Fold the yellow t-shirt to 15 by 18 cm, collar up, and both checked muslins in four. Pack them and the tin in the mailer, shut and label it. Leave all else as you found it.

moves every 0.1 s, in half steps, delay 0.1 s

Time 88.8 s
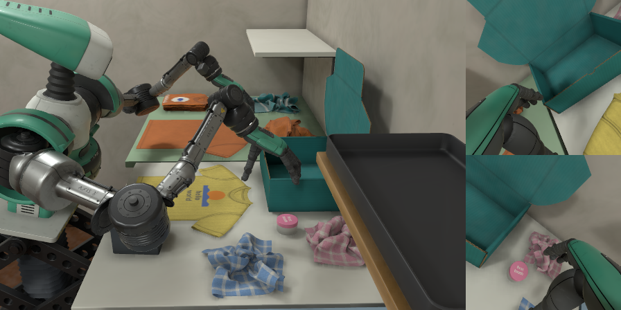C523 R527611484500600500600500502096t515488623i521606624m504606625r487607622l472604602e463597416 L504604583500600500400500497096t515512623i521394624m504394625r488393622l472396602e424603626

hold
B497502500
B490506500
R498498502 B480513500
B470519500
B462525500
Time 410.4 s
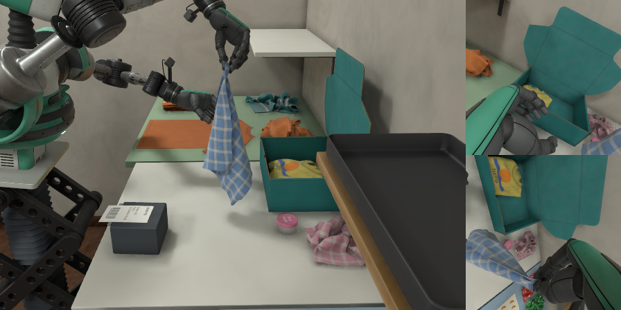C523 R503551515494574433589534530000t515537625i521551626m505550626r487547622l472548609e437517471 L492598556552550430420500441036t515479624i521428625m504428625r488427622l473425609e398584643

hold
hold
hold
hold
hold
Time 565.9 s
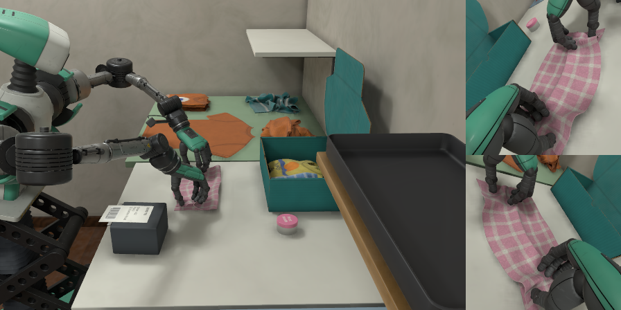C523 R473647521501600501578499562030t515524624i521570625m504568625r488570622l472568609e419574430 L472646570502600499421502561030t515475624i521430625m504430625r488434622l472431610e399585650

R495500495t500501501i500502501m500501501r500498500l501500500 L495500503t500503500i501504501
R494500497t500508500i500499500m500499500r500497500l500498500 L495500503t500495500i501500501r500501500l500502500
R494500497t501515498i500496499m500498499 L495500505t501487498i500501500m500502500
R494500497t501516496i500493498m500496499 L495498503t501480495i500504499m500504499
R498492498t501509497i500495499r500498500l500498500 L498492502i500506499m500504499r500501500
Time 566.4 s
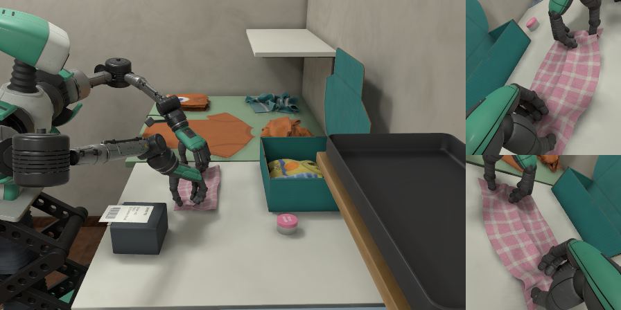C523 R471647520501600501578499562026t515529624i521570625m504570625r488567622l472570610e418575429 L471646572502600499421502561028t515472624i521427625m504431625r488431621l472429610e398585651

R500482498t500501500i500499500l500498500 L498482500t500493498i500504499m500503499r500502500l500502500
R500470500t499496502i500502501r500498500l500498500 L498472500t499516504i500499501m500497501r500499500l500498500
R498462500t499494503m500501501 L500462500t499518505
R498452500t499488502i500503501m500503501r500504500l500504500 L500450500e496480501
R498446500 L500444500e496478501
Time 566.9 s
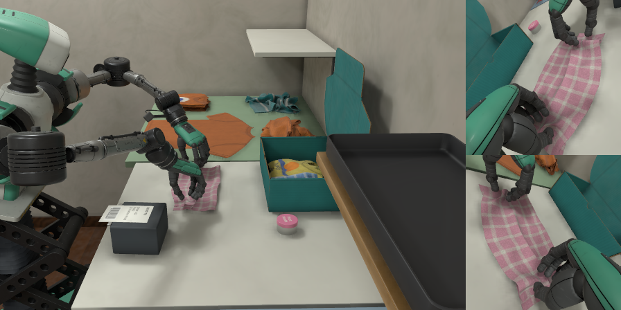C523 R471641519501600501578498562017t515535623i521567625m504567625r488565622l472567610e417573428 L471641572502600499421502561023t515470623i521431625m504432625r488431621l472429610e397584652

R498450502e492476498 L498450500e496482501
R500462502 L500462500
R500476500 L500476500
hold
hold
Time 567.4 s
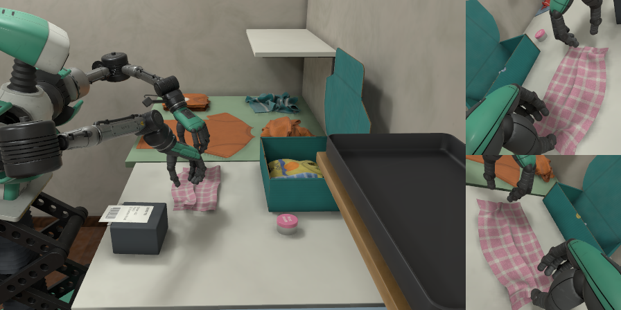C523 R471630519501600501578499562029t515525624i521570625m504569625r488569622l472571610e415569428 L471630572502600499421502561030t515475625i521430625m504431625r488430621l472428610e396580652

hold
R506502503500506498500t500494500i500505500m500505500r500506500l500506500 L505504497500496500500t500505500i500495500m500495500r500495500l500495500
R509506506500510498500 L509508494500490500500
R513514509500514500500 L512516488500486500500t500505500i500496500
R514518511500518500500 L515520485500482500500
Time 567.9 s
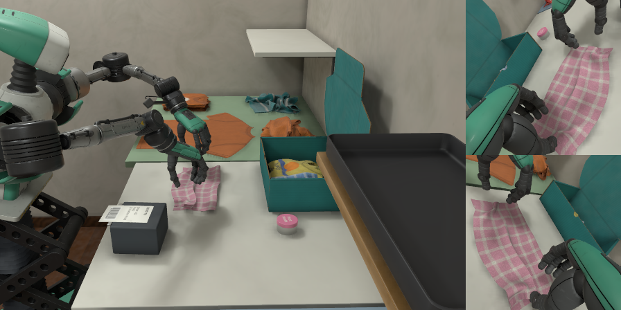C523 R472631520502600501581498558038t515520624i521574626m504574625r488574622l472576610e416569428 L472631571501600499418502558038t515479625i521426625m504427625r488426621l472424610e397580651

R514522511500520500500 L515524485500480500500
R513522509500520500500 L514524489500480500500
R511524508500520500500 L510526490500480500500
R509526508500520500500 L508526489500480498500
R505530507500514500500 L506530491500486500500
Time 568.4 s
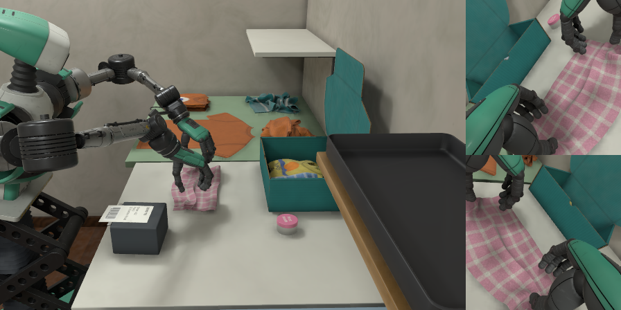C523 R476637523501600501590498543040t515519624i521574626m504574625r488575622l472577610e420569434 L476638567501600499409501542040t515481625i521426625m504426625r488425621l472423610e403581647

R503532505e511506514 L503532493500494500500e512504492
R503530505498502498500 L503530496
R501526504 L501526496
R500522502500500500500 L500522498
R500516502 L500516498
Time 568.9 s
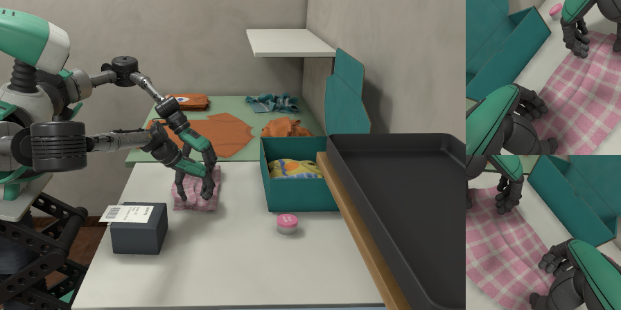C523 R476645524502600500592498538040t515519624i521574626m504574625r488575622l472577610e424571437 L476645566502600499408502538040t515481625i521426625m504426625r488425621l472423610e406582645

L500508500
R500502500
Lt501499500
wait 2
Rt501500501
Rt501501501i500498500m500498500r500498500 Lt501498500i500501500m500502500r500501500l500501500
Rt500505500i500495500m500495500r500495500l500496500 Lt501495500i500505500m500505500r500505500l500504500
Rt500506500i500495500r500495500
